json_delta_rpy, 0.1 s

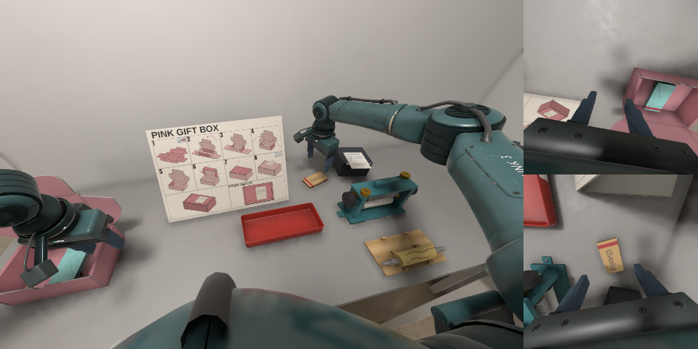R 605 -329 110, 4 -12 -99, 95 30 1, 80. L 375 284 153, 17 -1 -98, 4 100 -1, 50. Base. Head -11 43. Camera 110 -16 554, 72 -14 -68, -20 -98 0

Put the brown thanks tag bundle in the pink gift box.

{}
